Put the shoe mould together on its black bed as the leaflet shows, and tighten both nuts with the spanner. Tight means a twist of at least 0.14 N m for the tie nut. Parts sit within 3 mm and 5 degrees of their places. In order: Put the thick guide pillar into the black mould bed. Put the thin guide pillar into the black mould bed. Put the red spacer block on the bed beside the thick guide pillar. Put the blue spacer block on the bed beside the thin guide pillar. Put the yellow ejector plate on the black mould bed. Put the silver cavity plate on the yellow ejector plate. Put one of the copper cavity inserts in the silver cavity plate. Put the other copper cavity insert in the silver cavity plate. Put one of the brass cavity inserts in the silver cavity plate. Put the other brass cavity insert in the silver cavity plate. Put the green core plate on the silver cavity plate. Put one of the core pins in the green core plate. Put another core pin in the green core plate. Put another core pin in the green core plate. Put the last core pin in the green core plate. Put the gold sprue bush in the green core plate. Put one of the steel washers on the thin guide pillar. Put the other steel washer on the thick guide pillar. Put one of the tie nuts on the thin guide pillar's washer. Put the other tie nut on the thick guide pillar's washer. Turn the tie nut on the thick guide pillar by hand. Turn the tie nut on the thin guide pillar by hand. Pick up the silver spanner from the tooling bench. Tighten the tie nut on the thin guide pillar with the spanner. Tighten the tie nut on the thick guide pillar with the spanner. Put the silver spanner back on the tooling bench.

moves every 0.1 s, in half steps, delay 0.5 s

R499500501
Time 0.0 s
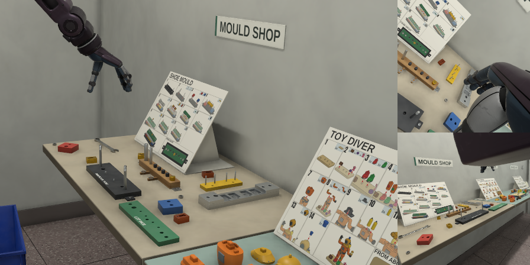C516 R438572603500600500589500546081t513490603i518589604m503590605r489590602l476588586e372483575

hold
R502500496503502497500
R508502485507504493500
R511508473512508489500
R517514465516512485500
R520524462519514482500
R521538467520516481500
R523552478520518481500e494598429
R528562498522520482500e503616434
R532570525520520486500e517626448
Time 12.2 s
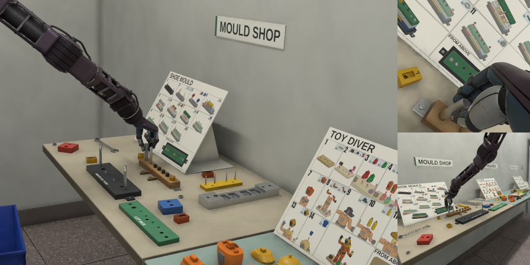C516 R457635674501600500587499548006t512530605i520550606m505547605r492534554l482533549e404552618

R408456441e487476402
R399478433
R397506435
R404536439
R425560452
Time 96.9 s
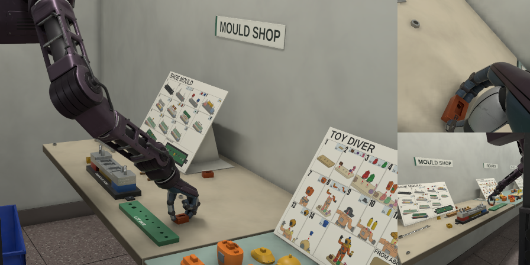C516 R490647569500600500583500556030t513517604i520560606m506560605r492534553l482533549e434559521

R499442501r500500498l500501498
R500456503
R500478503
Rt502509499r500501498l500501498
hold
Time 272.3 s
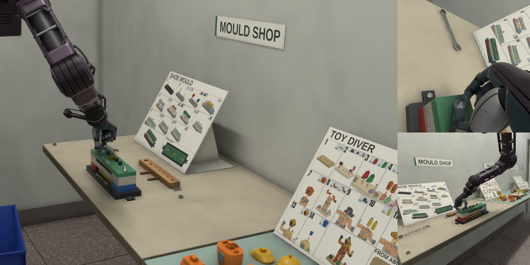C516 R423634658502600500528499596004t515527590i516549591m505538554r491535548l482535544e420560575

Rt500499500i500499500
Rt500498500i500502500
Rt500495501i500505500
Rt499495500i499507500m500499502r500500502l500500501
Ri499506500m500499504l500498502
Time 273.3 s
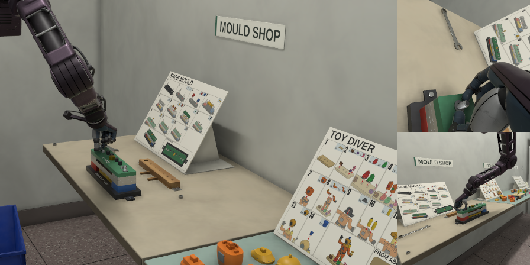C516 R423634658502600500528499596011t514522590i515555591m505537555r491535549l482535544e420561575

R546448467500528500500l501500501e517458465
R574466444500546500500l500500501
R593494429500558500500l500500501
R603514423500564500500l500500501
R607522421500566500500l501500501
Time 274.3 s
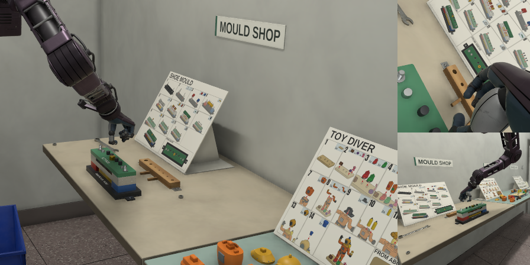C516 R445625641501600500568499573013t514521590i515557591m505537562r491534555l482533548e420550564

R601538424500564500500
R584550437499554499500
R556564458499536499500
R528556480499518499500
R507530496
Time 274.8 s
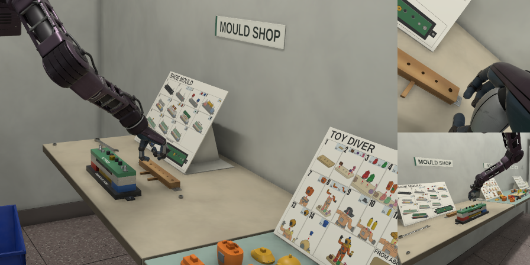C516 R473631620500600500597500522013t514521590i515557591m505537562r491534555l482533550e419553566

R500508503499502501500
hold
R499500501500500500500
hold
hold
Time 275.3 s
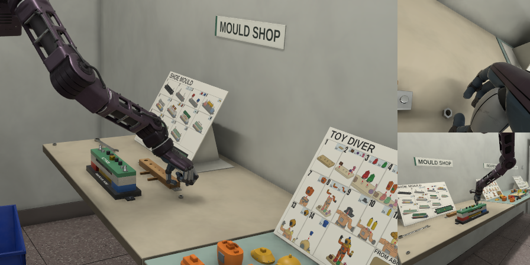C516 R489644607500600500599500488013t514521590i515557591m505537562r491534555l482533550e420562578

R496512501499502499500
R494526500499504499500t500503499i500497499m500500499r500500499l500500499
R496530501t501500500i499500500m500499500r500499500l500500501
R499526501t500503500i500498500m500500499l501500500
R500520500t501500501i500501501m500500501
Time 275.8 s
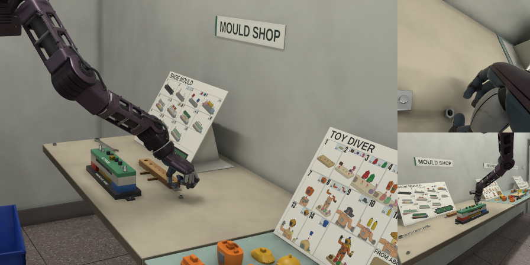C516 R489645608500600500599500488013t514521590i515557591m505537562r491534555l482533550e420562578

R499512501t500500501
R499506501t500499500
hold
hold
Rt500505500i500495500
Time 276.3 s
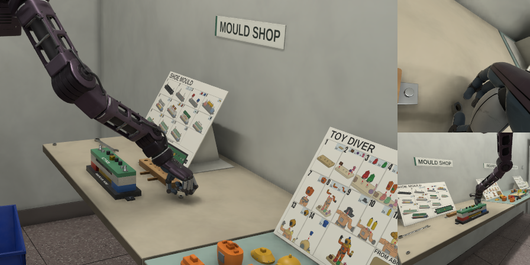C516 R488651607500600500599500486011t514523590i514556591m505536562r491534555l482533550e419566584

hold
hold
Ri500496501
Ri500496501
Rt500501500i500495500
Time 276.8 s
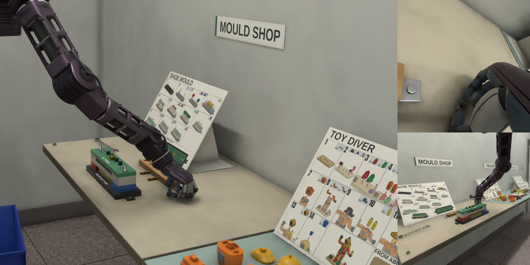C516 R489652607501600500599499486009t514524590i515554591m505537563r491533555l483533550e419566585

Rt500499499i500499499m500500499
Rt501502498i501498498m500500498r500501498l500500499
R499498501t501503498m500500497r500500497l500500498
R496478501500498500500t501504499i501497499m500500497
R493458501500490500500m500500497r500500498l500500498
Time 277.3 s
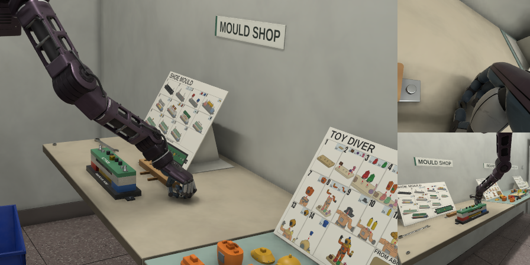C516 R489652607501600500599499486004t514527591i515550592m505537563r491533555l483533550e419566584

R480444502500468500500m500500497r500500498l501500498
R465442503500444500500t500504499i500496499r500500498e512432417
R450452503500426500500m500500497r500500498l500500498e519420421
R446464504500420500500r500501498
R446472504501418501500
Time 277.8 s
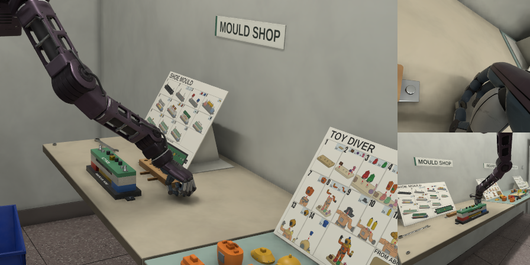C516 R488648607500600500599500489003t515527590i516549591m505537559r492534552l482533548e419564580

R446472504501416501500
R446472504501414501500i501496498m500501499r500501499l500501499
R446472504500414500500
R446474501500416500500
R446474501500418503500
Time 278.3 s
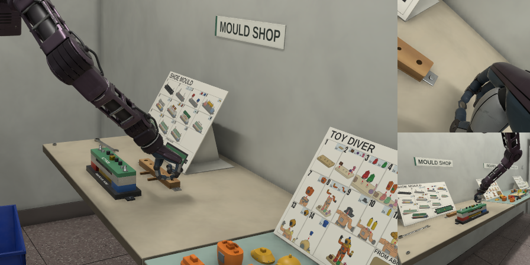C516 R477637608501600500588499548003t515527590i515549592m505537555r492534549l482533545e423546563

R445472500500416503500
R445472500499416501500
R446474501499416501500
R449478501499418501500
R458496502500434503500
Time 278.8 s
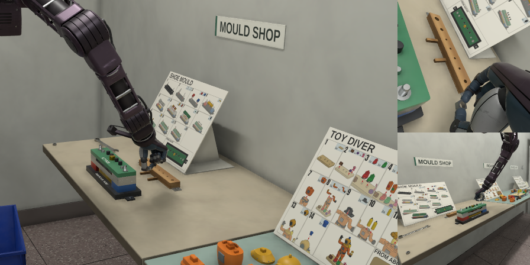C516 R463631609501600500531499595003t515527590i516549592m505538554r492535549l482534544e433530562

R469514502501452501500
R483516502500472500500
hold
hold
hold
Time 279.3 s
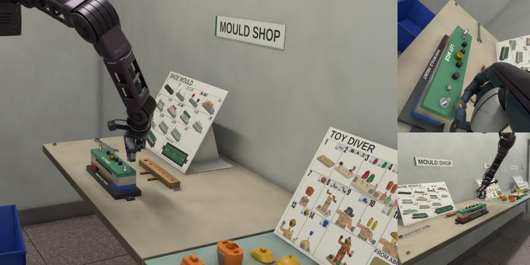C516 R450625609500600500463500593003t515527590i516549592m505538554r492535549l482534544e436525564

R501504507503500503500
R502510511507500504500
R502510511507500504500
R501508510
R498506507
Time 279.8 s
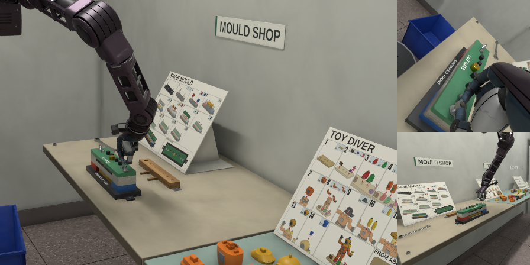C516 R448627609500600500451500587003t515527590i516549592m505538554r492535549l482534544e437528566

R498504504
R498502504
hold
R499504501
R499508501
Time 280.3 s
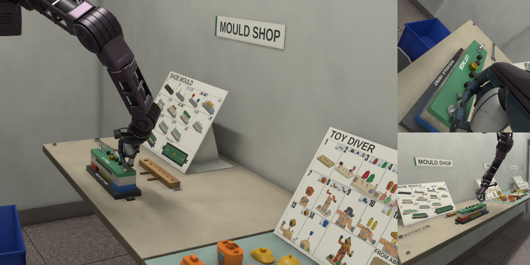C516 R449630611497600504451495587003t515527590i516549592m505538554r492535549l482534544e437531568

R499508501
R499508501500508500500
R499506501500548500500
R499502501500586500500
R500498500500588500500
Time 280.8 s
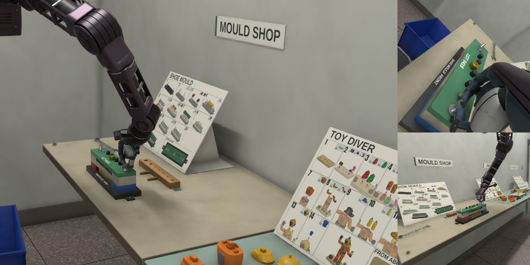C516 R449631611497600504451495587003t515527590i516549592m505538554r492535549l482534544e437533568

R500498500499570499500
R499500501499560499500t502504499l500501500
R497500503500560500500
R496500504501560501500
R497500503500560500500t503505498
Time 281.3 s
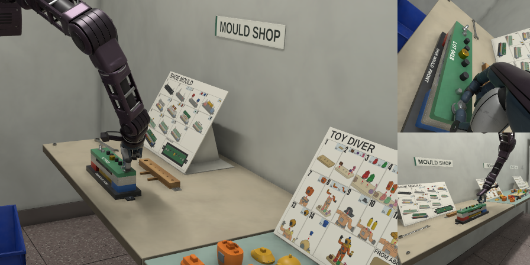C516 R449632611499600505496495600004t514526590i516548591m505538554r492535549l482534544e433531563

R499498501499562499500i500498499e391564466
R499498501499570499500
R501498501500590497500t502506498
R500498500500606497500
R499498499499616499500t501505498
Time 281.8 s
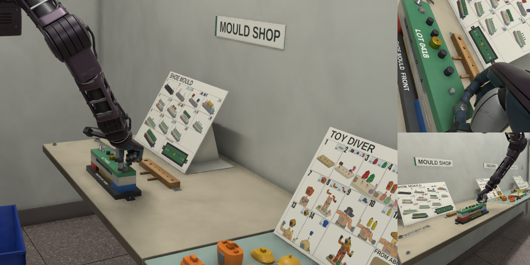C516 R449633611501600505547495588005t514525591i516547591m505538554r492535548l481535544e417538553

R497500500500618500500t501505498e368612643
R496502501499618501500e431578631
R497502503497604500500i501495498e486550596
R498500504497562497500
R500498503499524499500e505510517
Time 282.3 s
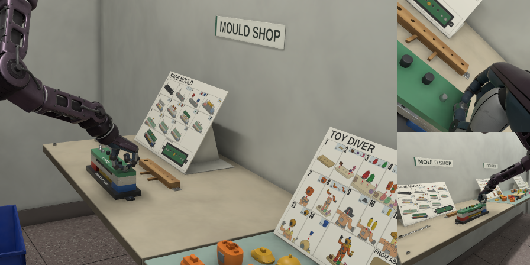C516 R449632610504600502596496526004t515527591i515549592m505538554r492535548l481535544e377565562

hold
hold
hold
hold
hold
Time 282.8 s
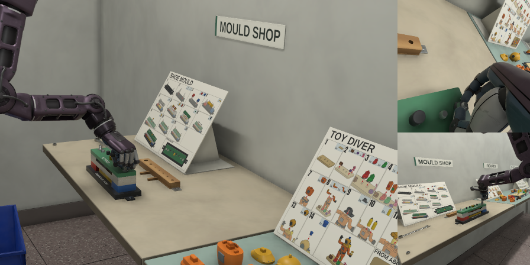C516 R448633610504600499591496458003t516528590i516549592m505538554r492535548l481535544e369577582

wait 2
Rt500502499i500497498
Rt500501500i500499500
R500498503t500498500i500502500
Rt500496500i500504500
Rt500494500i500507499m500500501r500500501l500500501
Rt499496500i499506500m500499504l500500502
Rm500499506r500498503l501498504
Rt499500500m500499506r500498503l500499503
R500494503r500498503
R500472503m500500502r500500502l500500501
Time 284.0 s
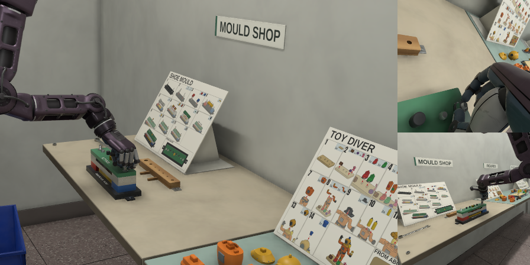C516 R448632610504600499591496458009t515524590i515553592m505538554r492535549l481535544e370577582

R494450511500494500500r500500502l501500501
R472442537500476500500r500501503l501499502
R451454568500456500500r500500502l500500501e487484471
R433478593500440500500l500500501e491484470
R425500607500432500500r500500501e499486476
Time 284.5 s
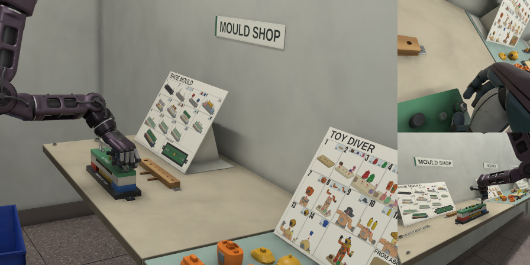C516 R448630610504600499591496458012t514522591i514557592m505536561r492533553l481534548e370577581

R422514612500428503500
R423516611500426503500m500500501
R422518612501426501500
R422518612501426501500
R422518612500426503500
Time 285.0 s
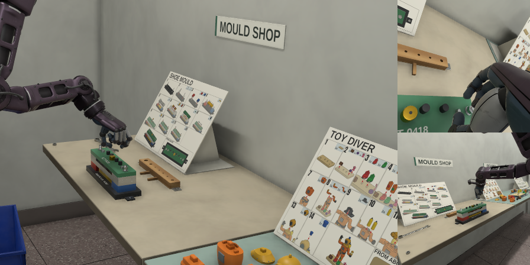C516 R435621628504600500600496497012t514522591i514557592m505536562r492533555l482533550e367574576

R422516612500426503500e561518533
R422516612501426501500e565520546
R422518612500426500500e566522561
R421518615499426501500
R423516614499426501500
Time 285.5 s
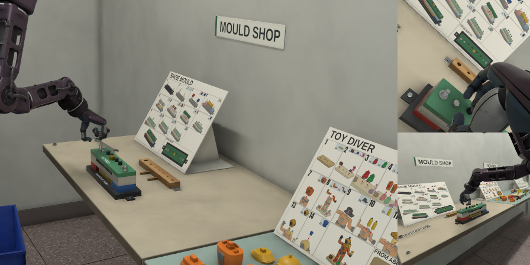C516 R415625656502600501581497558012t514522591i514557592m505536563r492533556l482533550e374575578

R424516612500426503500
R423516611500426503500
R423516611499428501500
R422518612500428500500
R423526614500428500500
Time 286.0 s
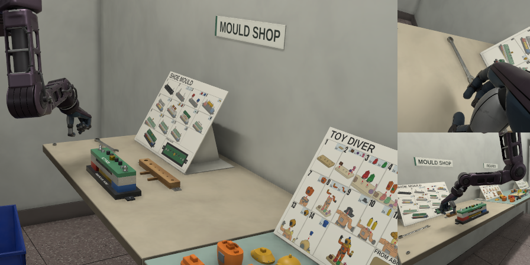C516 R395630685501600501529499596012t514522591i514557592m505536563r492533556l482533550e390581595

R433536601500436500500
R453552572499454501500
R473558542500474500500e483466587
R491538520
R501512507503498500500
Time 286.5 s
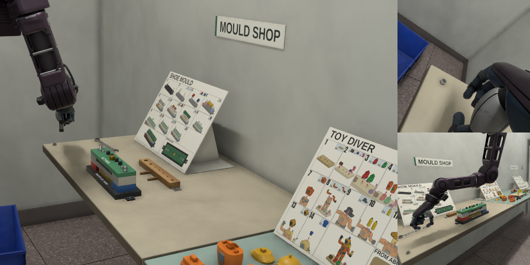C516 R373636716500600500459500591012t514522591i514557592m505536563r492533556l482533550e400579629

R500500500
R501500499500500500500
hold
R500510500
R501522501e499492517
